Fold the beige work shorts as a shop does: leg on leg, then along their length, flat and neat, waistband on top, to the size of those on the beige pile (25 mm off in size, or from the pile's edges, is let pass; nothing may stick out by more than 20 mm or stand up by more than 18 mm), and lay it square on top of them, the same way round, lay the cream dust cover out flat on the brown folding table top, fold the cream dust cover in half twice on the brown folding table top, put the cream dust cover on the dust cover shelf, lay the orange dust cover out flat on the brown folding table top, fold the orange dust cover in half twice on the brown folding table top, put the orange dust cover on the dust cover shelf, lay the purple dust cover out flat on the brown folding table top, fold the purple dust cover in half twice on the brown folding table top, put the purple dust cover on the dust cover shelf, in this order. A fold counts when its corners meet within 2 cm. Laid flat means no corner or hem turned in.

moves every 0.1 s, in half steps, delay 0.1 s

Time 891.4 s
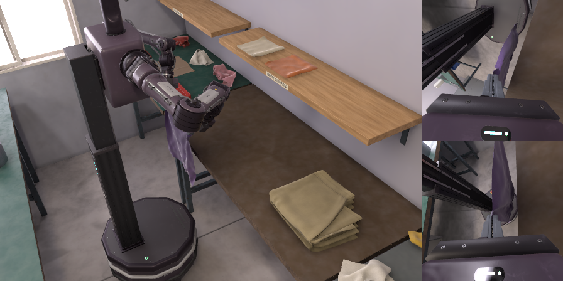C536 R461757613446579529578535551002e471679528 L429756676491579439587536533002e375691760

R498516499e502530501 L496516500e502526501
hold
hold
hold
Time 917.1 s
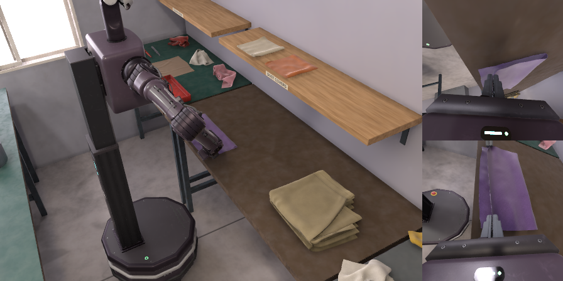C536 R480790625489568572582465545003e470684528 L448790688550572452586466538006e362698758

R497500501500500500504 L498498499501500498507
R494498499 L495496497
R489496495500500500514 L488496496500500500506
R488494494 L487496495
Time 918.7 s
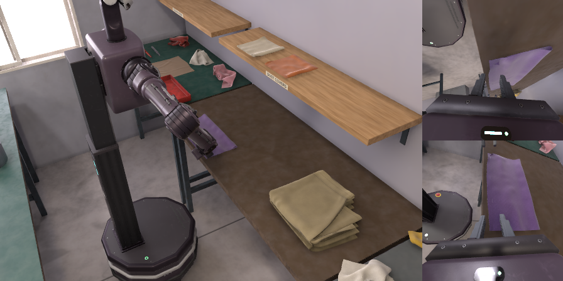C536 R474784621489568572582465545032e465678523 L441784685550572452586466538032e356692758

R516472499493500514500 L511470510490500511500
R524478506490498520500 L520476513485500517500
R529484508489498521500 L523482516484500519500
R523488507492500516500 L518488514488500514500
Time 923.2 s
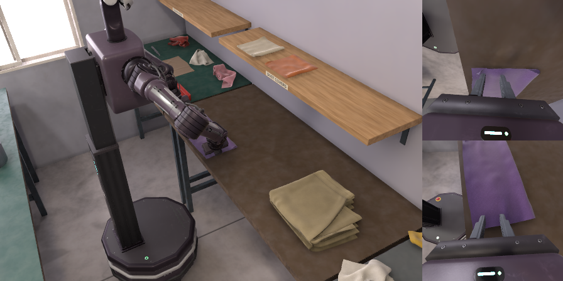C536 R486790626491577563593484533032e473684529 L451791691535588468584485552032e373701758

R498506499 L486500502
R498506499 L486500502
R498506499 L490502502
R497504501 L494502499
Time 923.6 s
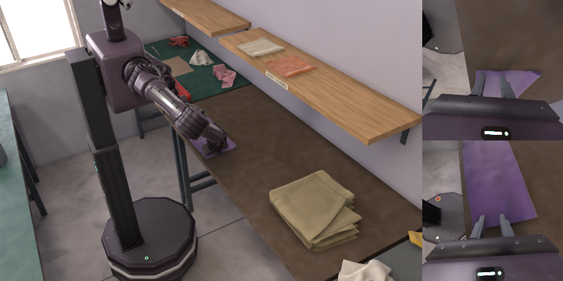C536 R486792625491577563593484533031e473685530 L449792691535588468584485551032e371700758

hold
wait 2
R496502498 L496498500
R493502496 L492498498
R490502497 L493500496
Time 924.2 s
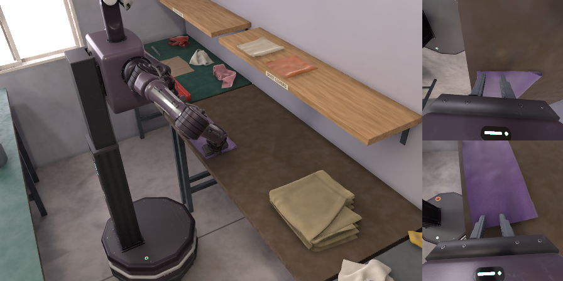C536 R486792625491577563593484533031e473685530 L448792691535588468584485552032e370700758

R488502496 L493500496
R489502495 L492498498
R491502495 L492498498
R493502496
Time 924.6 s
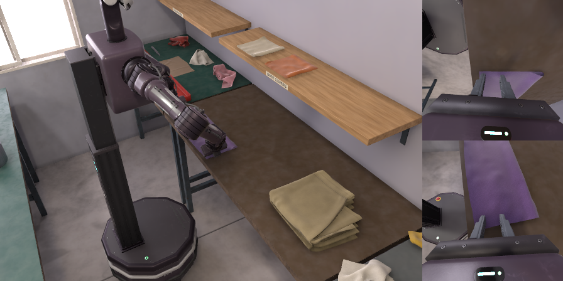C536 R484792625491577564593483533031e473685529 L447792691535588468584485551032e369700758

hold
R495500497
R495492497 L496490500
R496482495 L496480500
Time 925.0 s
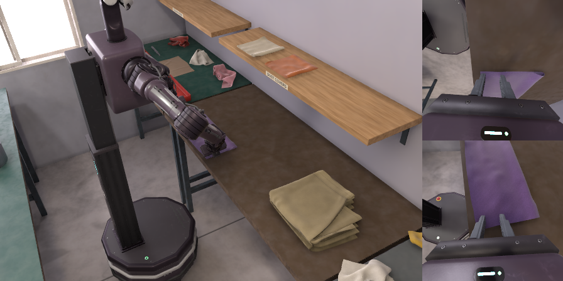C536 R484791624491577563593484533032e472684529 L447791691535588468584485551032e369699758

R497470496 L498470499
R497460496 L501460498
R498456499 L503456499
R500460500 L504460500
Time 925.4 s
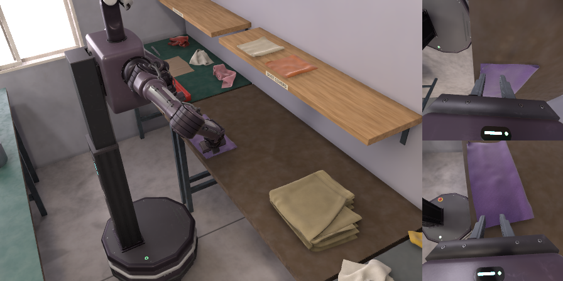C536 R483783624491577563593484533032e469680526 L447783691535588468584485552032e368696759

R500470500 L507470499
R500480500 L504482497
hold
hold
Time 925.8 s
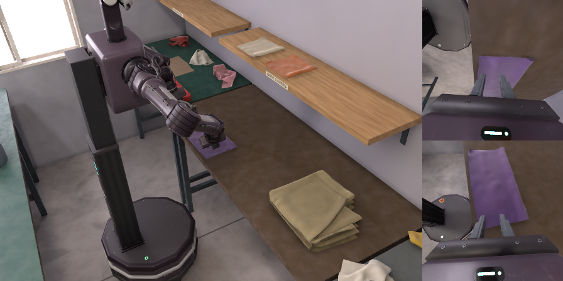C536 R484779624491577563593484533032e467678525 L448779690535588468584485552032e368695760

hold
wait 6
L500504500
L502508501
L502514501
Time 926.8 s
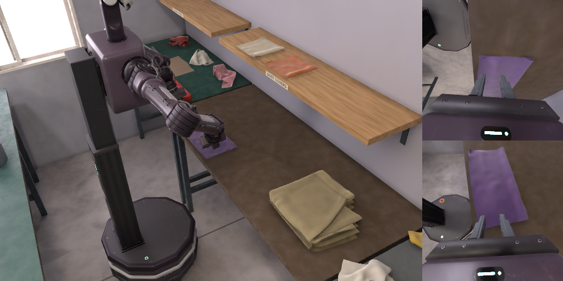C536 R484779624491577563593484533032e467678525 L448780690535588468584485551032e369696760

L503520499
L502522501
L500522500
L498522499
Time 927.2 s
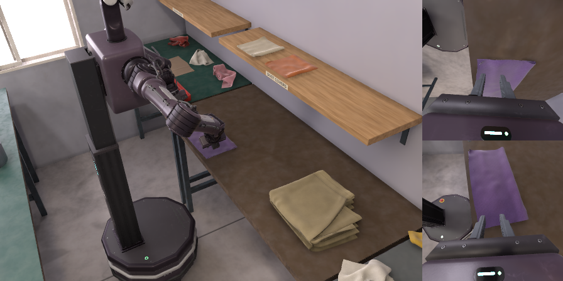C536 R484779624491577563593484533032e467678525 L449784690535588468584485552032e370698759

L497522501
L496522503
R498498499 L492520503
L487516503
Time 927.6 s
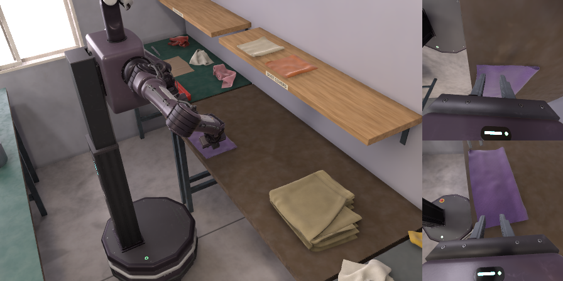C536 R484779624491577563593484533032e467678525 L449789691535588468584485551032e370700758

L484512505e495492502
L486510506
L491506504
hold
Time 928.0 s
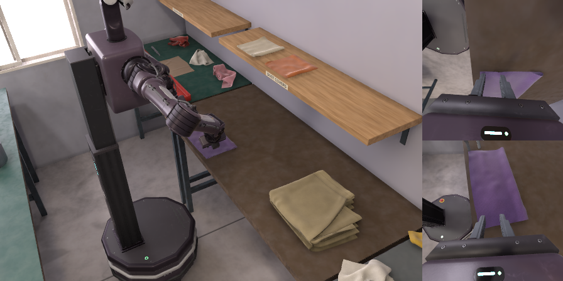C536 R484779624491577563593484533032e467678525 L446792692535588468584485552032e369699758

L498500499
hold
hold
L494500499
L490500497
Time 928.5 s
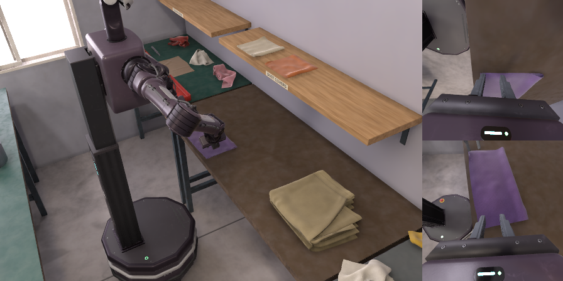C536 R484779624491577563593484533032e467678525 L446792692535588468584485551032e368699758

hold
L496498498
L497492501
L497484501
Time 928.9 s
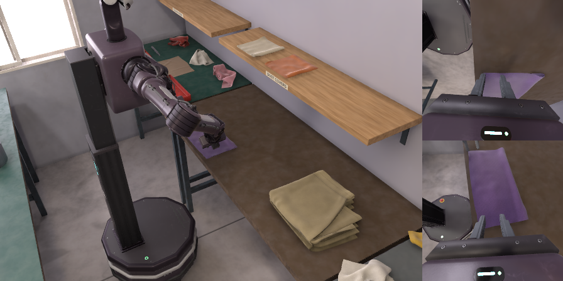C536 R484779624491577563593484533032e467678525 L445792691535588468584485551032e368698758

L498476499
L500468500
L503466499
L506466496
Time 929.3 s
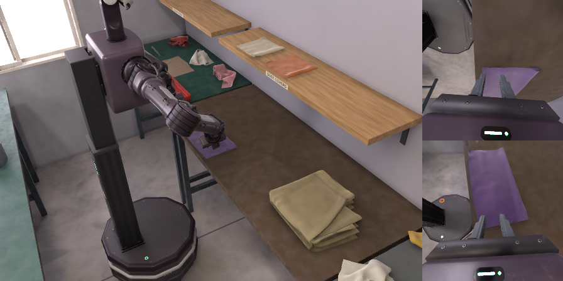C536 R484779624491577563593484533032e467678525 L445785691536588468584485552032e367696759

L509468496
L511470497
L508478497
L505488498
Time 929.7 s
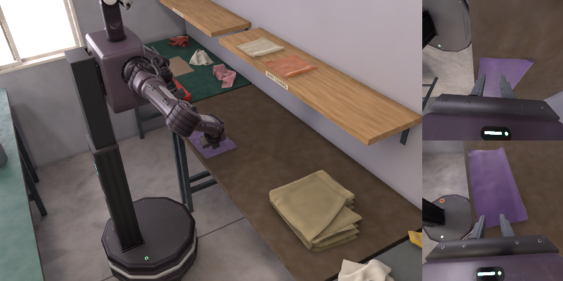C536 R484779624491577563593484533032e467678525 L448779691535588468584485552032e368695760

L503494499
hold
hold
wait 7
R499496502498504499500 L503496499503506499500
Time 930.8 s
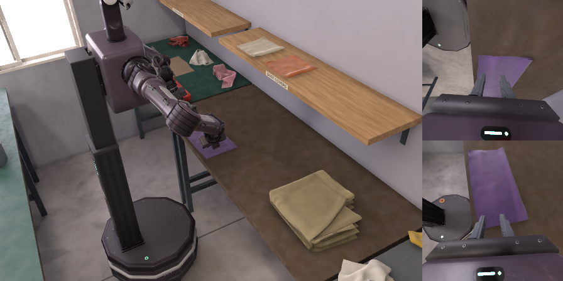C536 R484779624491577563593484533032e467678525 L448779691535588468584485551032e369695760

R503492504497508501500 L512494499505514498500
R508490506495510502500 L520492501509520500500
R508490511495514502500 L524490501513526500500
R504490513492516503500 L527490500513528500500
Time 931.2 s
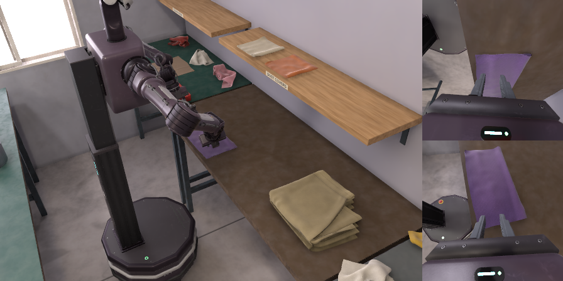C536 R485777625495579561595485527032e467678525 L452777691532589469590482540032e376696760

R504490513492516503505 L529490501513528500504
R505490516492516503500 L529492504513528500500
R502492519489518503500 L529492504512528502500
R501494521488520505500 L529494504512528502500
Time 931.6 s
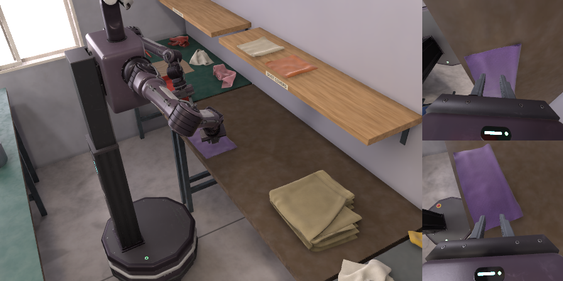C536 R487775628500582557598489516034e470680527 L459776691525593472596479517033e387697758

R498496521488520505500 L531496505512528502500e562492489
R499498524489520503500 L533498506512530502500
R496500525487522504505 L533498506512528502506
R491502531483524507500 L533498506512528504500
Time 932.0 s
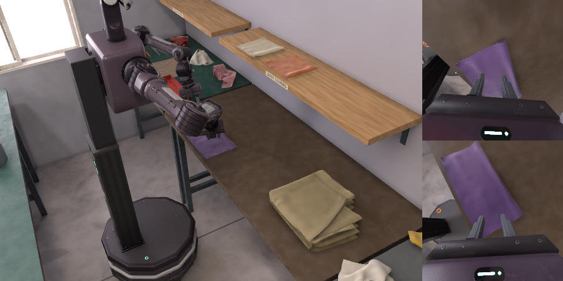C536 R487775633505587549600494501041e476684532 L466775692518595476598480493042e400696756

R487502538483524507500 L535500507513528505500
R486502545483524507500e560530576 L535502507513526505500
R483502545483524507500e560528589 L535502507512526504500
R481502546483526507500e556526601 L532502508511524505500e553478476
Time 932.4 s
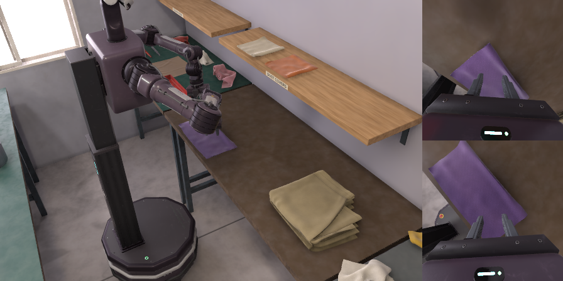C536 R484776642508593536598498483042e488690548 L475775693509598482595486471042e413694750

R480504548483526507500 L529502508511522505500e554468474
R477504549482524509500 L529502508510522503500e550472472
R478504547483522507500 L526504507509520505500e543474473
R483502534487518504500 L520504506507514504500e535480475
